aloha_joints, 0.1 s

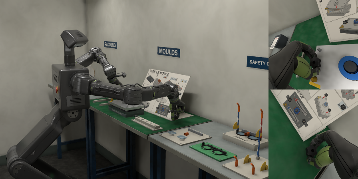R joints 82 57 -85 82 97 -53 -18, 575 -297 37, 0 0 -100, 78 63 0, 31, tips 15 24 124, 24 71 126, 6 69 125, -9 40 58, -21 40 53. L joints 113 34 -110 132 76 -99 138, 386 158 88, -1 -1 -100, -72 -69 1, 32, tips 16 -22 124, 24 -69 125, 7 -69 125, -10 -43 56, -22 -42 51. Torso joints 310. Base. Camera -385 -1927 600, 38 90 -20, 92 -39 -1
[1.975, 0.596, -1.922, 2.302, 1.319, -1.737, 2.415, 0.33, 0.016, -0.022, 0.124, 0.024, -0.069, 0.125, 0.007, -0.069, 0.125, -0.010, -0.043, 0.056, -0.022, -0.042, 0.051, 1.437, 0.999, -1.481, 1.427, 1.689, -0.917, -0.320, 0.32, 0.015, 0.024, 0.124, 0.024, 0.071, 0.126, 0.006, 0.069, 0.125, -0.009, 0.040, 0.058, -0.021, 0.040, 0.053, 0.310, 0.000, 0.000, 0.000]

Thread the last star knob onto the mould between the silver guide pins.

[1.974, 0.597, -1.923, 2.301, 1.317, -1.735, 2.414, 0.18, 0.017, -0.039, 0.120, 0.023, -0.062, 0.124, 0.006, -0.062, 0.123, -0.010, -0.043, 0.056, -0.021, -0.042, 0.051, 1.486, 0.981, -1.419, 1.440, 1.800, -1.063, -0.492, 0.17, 0.016, 0.041, 0.120, 0.023, 0.061, 0.124, 0.006, 0.062, 0.123, -0.010, 0.041, 0.057, -0.021, 0.041, 0.051, 0.310, 0.000, 0.000, 0.000]
